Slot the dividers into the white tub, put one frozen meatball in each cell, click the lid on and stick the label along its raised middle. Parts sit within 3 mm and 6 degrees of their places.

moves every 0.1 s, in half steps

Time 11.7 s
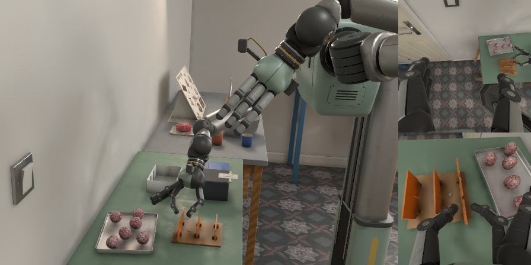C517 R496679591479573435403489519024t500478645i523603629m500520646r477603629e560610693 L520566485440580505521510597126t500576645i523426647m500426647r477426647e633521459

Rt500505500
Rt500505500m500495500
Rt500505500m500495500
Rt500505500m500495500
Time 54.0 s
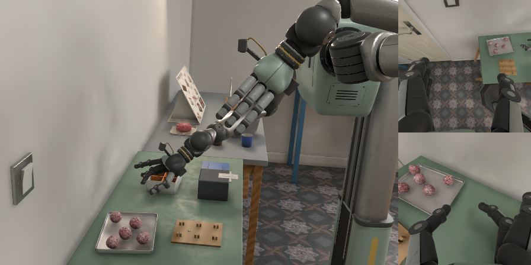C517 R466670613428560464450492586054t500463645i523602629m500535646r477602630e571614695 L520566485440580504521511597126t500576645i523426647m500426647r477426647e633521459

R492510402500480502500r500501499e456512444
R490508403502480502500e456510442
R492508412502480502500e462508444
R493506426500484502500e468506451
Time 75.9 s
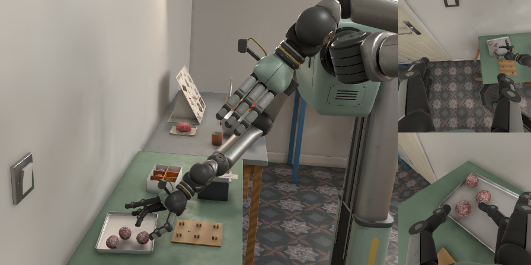C517 R469680560433558454438490577054t500463645i523601631m500535647r477602629e561621656 L520566484440580505521510597126t500576645i523426647m500426647r477426647e633521459

R496516498
R498508500
R500506502
hold
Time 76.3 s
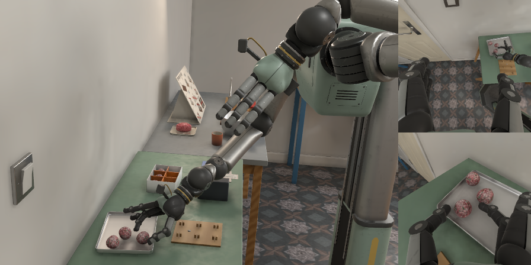C517 R468683559433558454438490578054t500463645i523601631m500535647r477602629e560621654 L520566484440580505521510597126t500576645i523426647m500426647r477426647e633521459

hold
hold
R502496500t500503500i500502498m500497500
R504496498t500507500m500493500
Rt500510500m500490500
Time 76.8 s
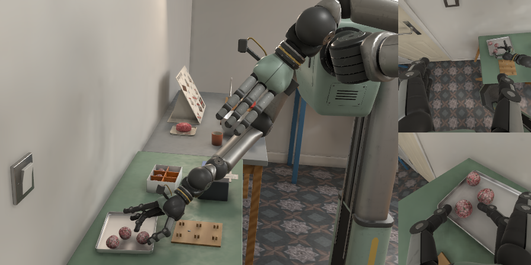C517 R468682559433558454438490578050t500465645i523600631m500533647r477602629e560621654 L520566485440580505521510597126t500576645i523426647m500426647r477426647e633521459

R502498500t500512500m500488500
Rt500504499i500502498m500495499r500499501
Rt500501500m500499500r500501500
Rt500502499m500496499
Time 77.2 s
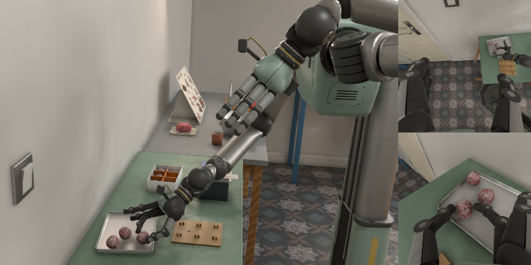C517 R468682559433558454438490578035t500472645i523599632m500525646r477603629e560621654 L520566484440580505521510597126t500576645i523426647m500426647r477426647e633521459

Rt500506499i500501499m500491498r500497503
Ri500497502r500494505
R502496502t500506499i500495504r500493506
R502478502i500496503m500492498r500493505e494498510
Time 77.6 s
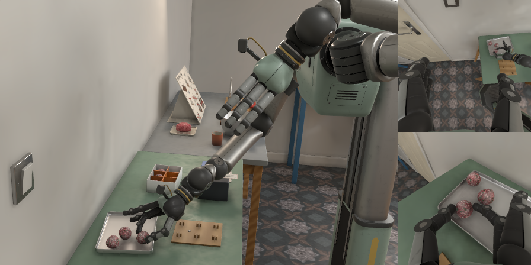C517 R468682559433558454438490578032t500474645i523593637m500523646r477597634e560621654 L520566484440580505521510597126t500576645i523426647m500426647r477426647e633521459

R504458506t500506499i500498502r500494505e495498520
R505442522i500499501m500491498r500494504e500498536
R508438542498502498500i500499501r500493504e506498552
R511448569t500507498i500498501m500490497r500495503
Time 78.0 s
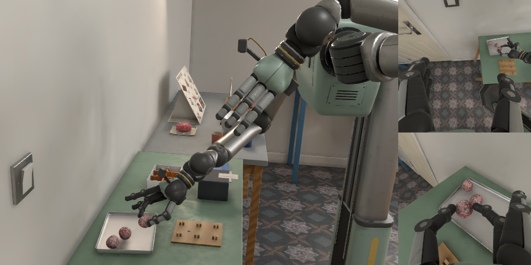C517 R469670565433558454438491578031t500474645i523591639m500523646r477588640e560621662 L520567484440580505521510597126t500576645i523426647m500426647r477426647e633521459

R514466587500502498500t500508498m500489497r500494504
R514482601500502498500t500509497i500498501m500487496r500493504
R515494607498502498500t500510497i500496502m500485495r500495503e528486587
R517498607498502496500t500511497i500495503m500483495r500498501e526480587
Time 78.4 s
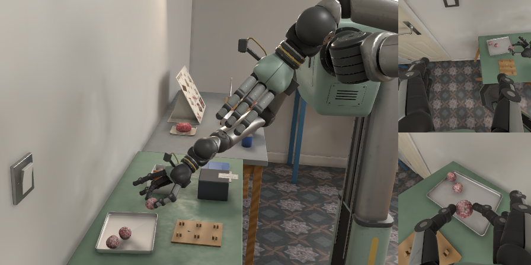C517 R472667587433559455439492579030t500475645i523587641m500523646r477582643e567619680 L520566485440580505521510597126t500576645i523426647m500426647r477426647e633521459

R515498607500502496500i500495503m500483494r500499500e528476583
R515498609500502498500t500511497i500495502m500483494e531472581
R517498609500502498500r500498501e531466579
R517498609500502496500t500512496i500497501m500482494r500497501e531460575
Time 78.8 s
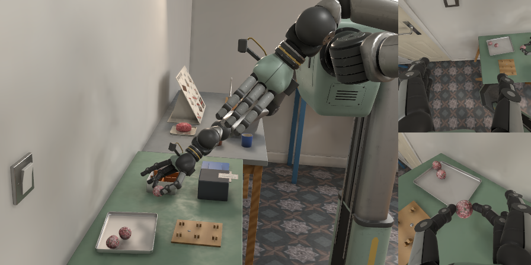C517 R476667607434561456441493580030t500475645i523581643m500523646r477581644e574613698 L520566485440580505521510597126t500576645i523426647m500426647r477426647e633521459

R517498609500502496500i500496502e529456571
R515498609498502498500e529452569
R515500607498502498500e527448565
R515500607500502496500e525444561
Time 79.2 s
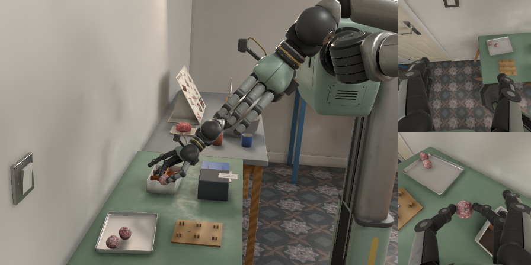C517 R480667633435562457442495581030t500475645i523578645m500523646r477578645e581603713 L520566485440580505521510597126t500576645i523426647m500426647r477426647e633521459

R517498609500502496500e525442559
R515498609500502498500e524440555
R517498609500502498500e522438549
R515498607500504496500e520438543
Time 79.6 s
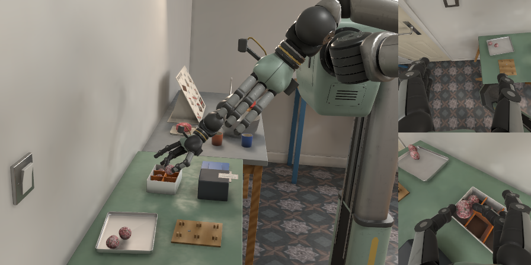C517 R483666657436564458443497582030t500475644i523578645m500523646r477578645e586589725 L520566485440580505521511597126t500576645i523426647m500426647r477426647e633521459

R516500605e516440537
R514502595500502498500
R513504581500502498500
R510510552
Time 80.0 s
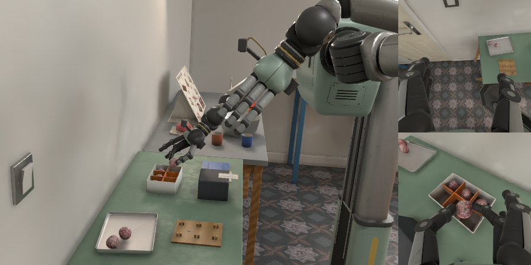C517 R486667674436565459444498583030t500475644i523578645m500523646r477578645e589578732 L520566485440580504521511597126t500576645i523426647m500426647r477426647e633521459

R507514530
R504510510
R502508502
hold
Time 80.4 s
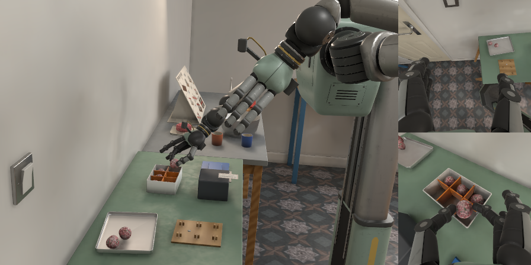C517 R486670678436565459445498583030t500475644i523578645m500523646r477578645e590578732 L519566485440580504521511597126t500576645i523426647m500426647r477426647e633521459

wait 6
R502498498
hold
hold
hold
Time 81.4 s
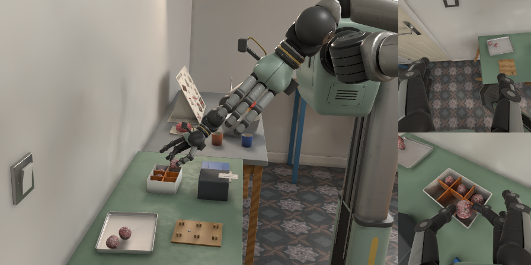C517 R487670678436565459445498583030t500475644i523578645m500523646r477578645e590578732 L520566485440580504521511597126t500576645i523426647m500426647r477426647e633521459

R500508502
R500518504
R500518504
R500512502
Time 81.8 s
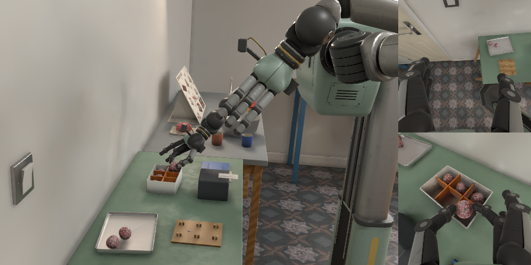C517 R486672678436565459445498583030t500475644i523578645m500523646r477578645e590581730 L520566485440580504521511597126t500576645i523426647m500426647r477426647e633521459

R502508500
R502504500
hold
hold
Rt500509498m500486496r500499500
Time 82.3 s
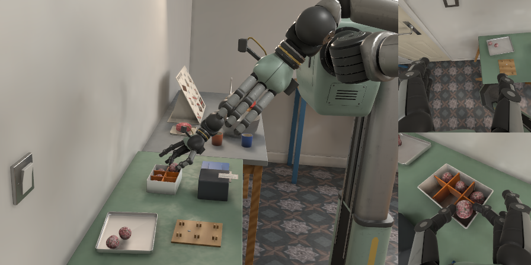C517 R486674679436565459445498583030t500475644i523578645m500523646r477578645e589582730 L520566485440580504521511597126t500576645i523426647m500426647r477426647e633521459

R502496500t500503499m500495499r500499500
Rt500499500m500501500r500501500
R502494500r500501500
R502478498t500499500
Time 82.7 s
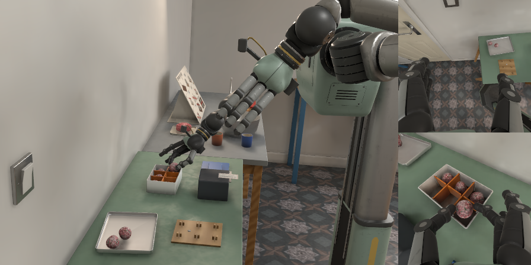C517 R486673679436565459445498583034t500473645i523578645m500525647r477579645e590581730 L520566485440580504521511597126t500576645i523426647m500426647r477426647e633521459

R502460494t500499500m500500499
R495452472500498500500t500497500i500502499m500503500r500501499
R486458443500496502500t500493500i500513493m500507500r500512493
R479476419500496504500t500490500i500517490m500510500r500514492
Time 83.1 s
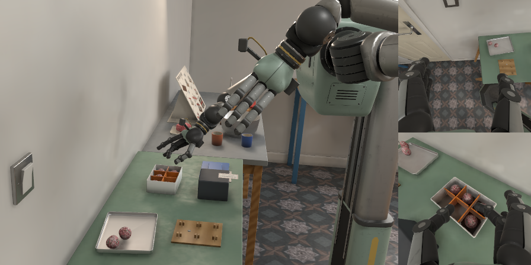C517 R484664670436565458443497582041t500470645i523584642m500528646r477584642e589579731 L520566485440580504521511597126t500576645i523426647m500426647r477426647e633521459

R478494405500494504500i500517490r500514492
R476502397500494504500i500513491r500511493e470560461
R476506397500494504500i500509493m500503500r500510493
R474508395500494504500i500505495r500508494
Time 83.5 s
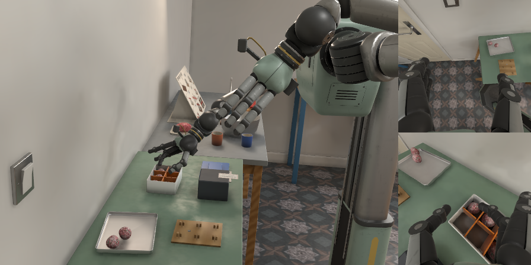C517 R478665648436563455440496580054t500464645i523600631m500535646r477599632e583591723 L519566485440580504521511597126t500576645i523426647m500426647r477426647e633521459

R476508395500494502500
R476508397500494502500i500503497r500502498
R476508397498494504500i500502498
R476508399498494504500e461544436
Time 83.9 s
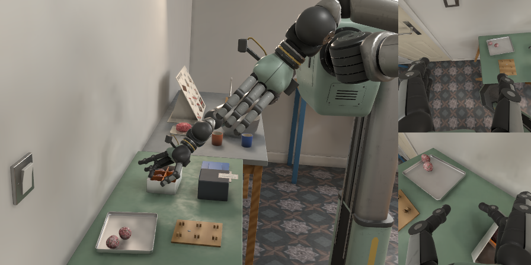C517 R472668625437561452436495577054t500463645i523598633m500535646r477600631e575605710 L520566485440580504521511597126t500576645i523426647m500426647r477426647e633521459

R476508399500494504500r500503497e457538434
R474508397500494504500i500502498e457536428
R476508397500494504500i500505495e459532424
R476508399500494504500e461526422
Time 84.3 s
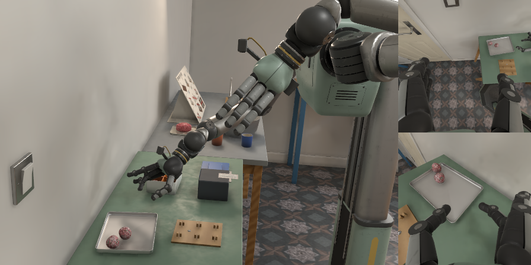C517 R466669605438560449433493574054t500463645i523597634m500535646r477600631e566612694 L519566485440580504521511597126t500576645i523426647m500426647r477426647e633521459

R476508399500494504500e459522418
R476508399500494504500e460516416
R476508401500494504500e462510416
R478506407500496504500e463506420
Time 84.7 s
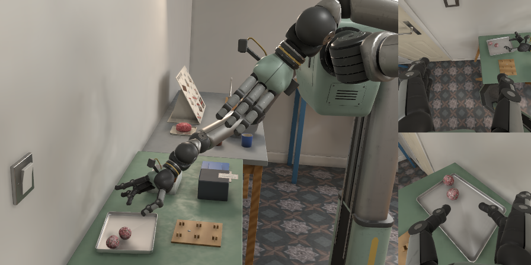C517 R459672579439558446430491570054t500463645i523598633m500535646r477600631e557616676 L520566484440580504521511597126t500576645i523426647m500426647r477426647e633521459

R481506419500496504500
R488502443
R493500468500498502500
R497500484
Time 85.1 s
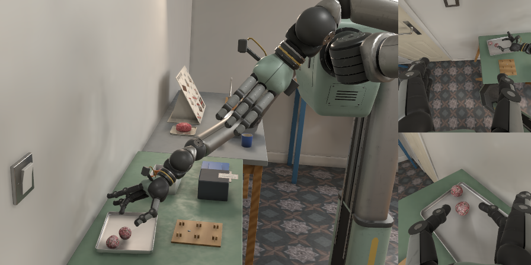C517 R456673568439557445428490569054t500463645i523598633m500535646r477600631e552616664 L520566484440580505521510597126t500576645i523426647m500426647r477426647e633521459

R500500492
hold
hold
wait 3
R502496504
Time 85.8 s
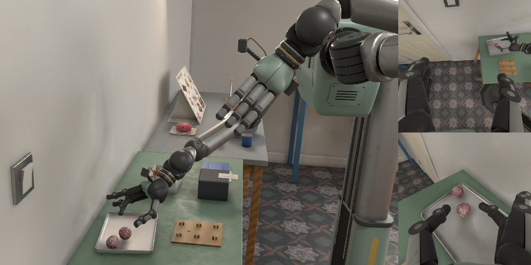C517 R456673567439557445428490569054t500463645i523598633m500535646r477600631e551616663 L520566484440580505521510597126t500576645i523426647m500426647r477426647e633521459

hold
hold
hold
R500512500
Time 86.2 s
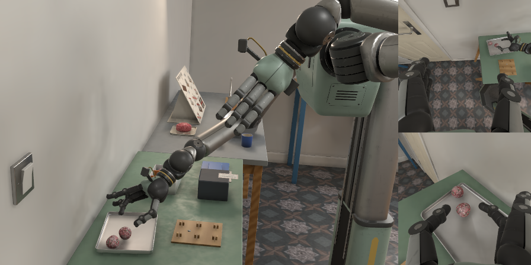C517 R456673567439557445428490569054t500463645i523598633m500535646r477600631e551616663 L520566485440580505521510597126t500576645i523426647m500426647r477426647e633521459

R496526498498498500500
R494532496
R494528496
R496522496
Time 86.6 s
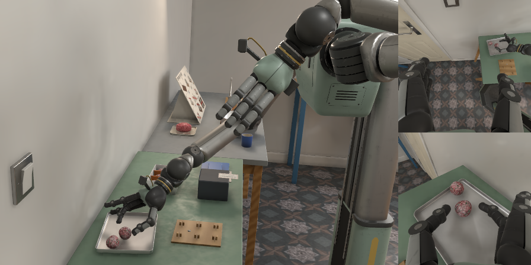C517 R455680566439556444428490568054t500463645i523598633m500535646r477600631e550616659 L519566484440580505521510597126t500576645i523426647m500426647r477426647e633521459

R498514498
R500510500
R500506502
hold
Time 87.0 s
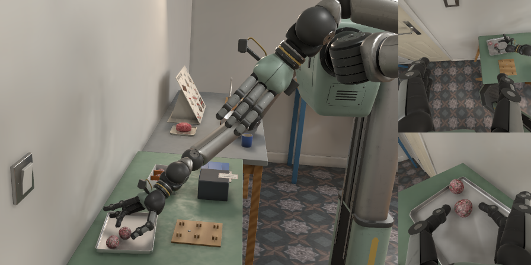C517 R454682565439556444428490568054t500463645i523598633m500535646r477600631e550616657 L520566485440580505521511597126t500576645i523426647m500426647r477426647e633521459

hold
hold
R500498498t500503500m500497500r500502498
R500498496t500507500m500493500
R500498498502502500500t500510500m500490500
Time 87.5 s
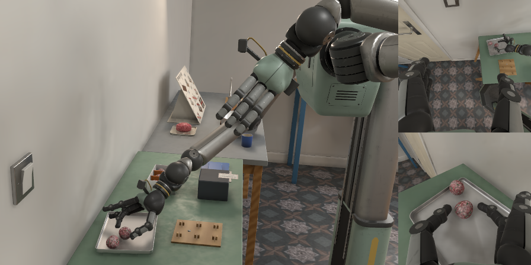C517 R454682565439556444428490568047t500466645i523598633m500532646r477600632e550616656 L520566484440580505521510597126t500576645i523426647m500426647r477426647e633521459

R502498502t500512500m500489500
Rt500502500i500504496m500497500
Rt500506499i500503498m500491498r500501499
Rt500501500i500505496m500499500r500503497
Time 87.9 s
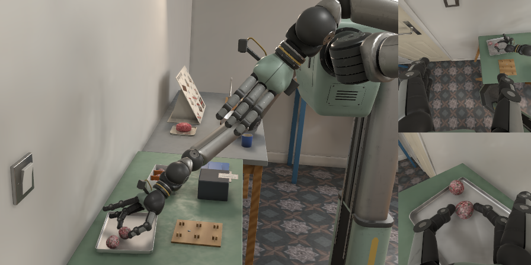C517 R454682565439557445428490569033t500473645i523599633m500524646r477599632e550616655 L520566485440580505521510597126t500576645i523426647m500426647r477426647e633521459

Rt500506499i500503497m500492498r500502498
Rt500509498i500498502m500488497r500499501
R502494502t500510497i500494505m500485495r500495504
R502478502t500511497i500493505m500485495r500494505e493494512
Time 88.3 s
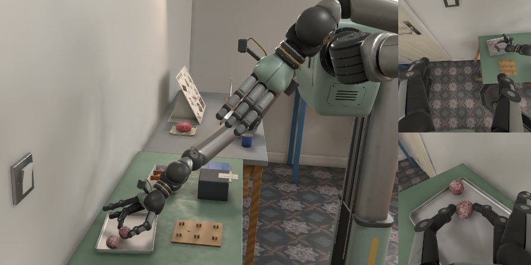C517 R454682565439557445428490569030t500475645i523597634m500523646r477596635e550616656 L520566484440580505521510597126t500576645i523426647m500426647r477426647e633521459

R502460506i500493505m500484495r500494505
R507442518t500511497i500494504r500495504
R512436539500498498500i500493504r500496503
R519446561502498494500i500493504m500484495
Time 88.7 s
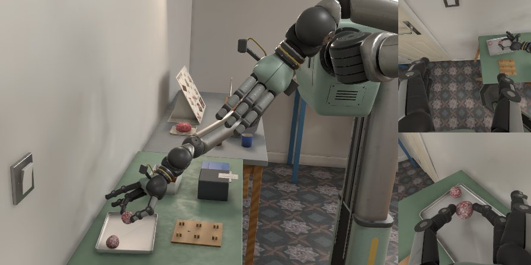C517 R455672569440557445428490569030t500475645i523589639m500523646r477591639e551616664 L519567484440580505521510597126t500576645i523426647m500426647r477426647e633521459

R523460581504500492500t500512497i500493504m500483495e513492577
R526480591506500492500i500494503r500499501e517488579
R528492597506500492500e521486577
R528496599504498492500i500496502e525482575
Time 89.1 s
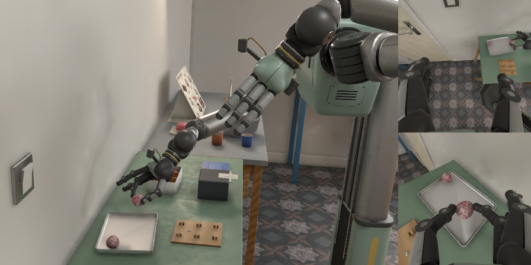C517 R461666590443564448427492568030t500475645i523581643m500523646r477589640e555613682 L520566485440580505521510597126t500576645i523426647m500426647r477426647e633521459

R528496601504498490500i500496502e525478573
R528496601506500490500e525476571
R530496601506500492500e525472569
R530498603506500492500e525468569
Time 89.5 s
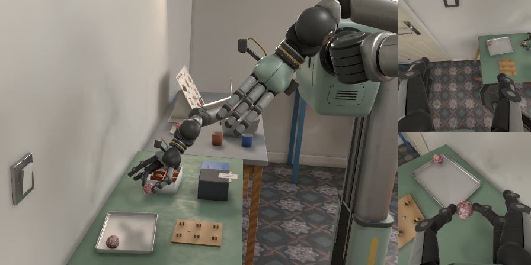C517 R468666612448570451427493568030t500475645i523578645m500523646r477589640e561608698 L520566485440580505521510597126t500576645i523426647m500426647r477426647e633521459

R530496601504498490500e523464563
R530498603506498490500e523460561
R528496599506500490500e524458557
R530496603506500490500e524456557
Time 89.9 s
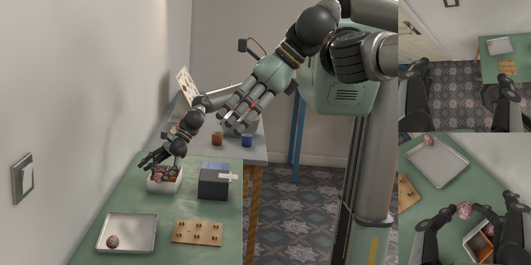C517 R473665632453575453426495567030t500475645i523578645m500523646r477589640e567600711 L520566485440580505521510597126t500576645i523426647m500426647r477426647e633521459

R530498601506498492500e526454553
R530498599506500492500e524452547
R528498595504500492500
R526502585504498492500
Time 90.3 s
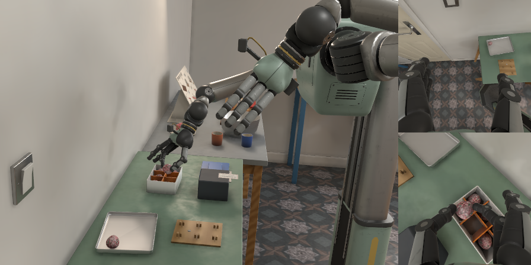C517 R481666656458580457425497567030t500475645i523578645m500523646r477589640e573589722 L520566485440580505521511597126t500576645i523426647m500426647r477426647e633520459

R521504573504500492500
R514508549
R509512526502500498500
R504510510
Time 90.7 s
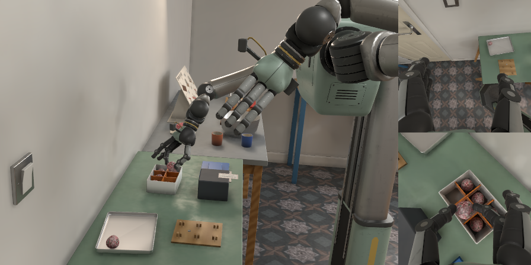C517 R483668665461582458425498567030t500475645i523578645m500523646r477589640e576585726 L520566485440580504521511597126t500576645i523426647m500426647r477426647e633520459

R502508502
R502504498
hold
hold
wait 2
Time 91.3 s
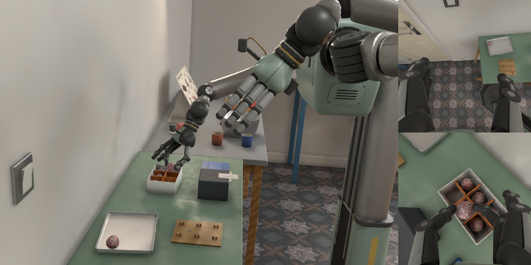C517 R483669665461582458425498567030t500475645i523578645m500523646r477589640e576585726 L520566485440580504521511597126t500576645i523426647m500426647r477426647e633520459

hold
hold
hold
R502498498
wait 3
R502510502
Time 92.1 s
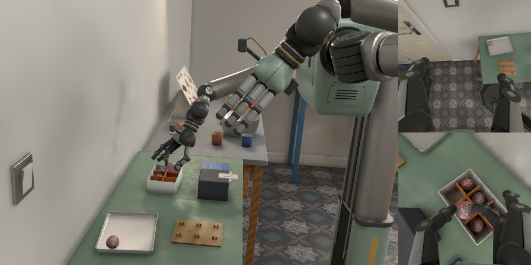C517 R483669665461582458425498567030t500475645i523578645m500523646r477589640e576585726 L520566485440580504521511597126t500576645i523426647m500426647r477426647e633520459

R502520502
R504520502
R502514500
R502510500
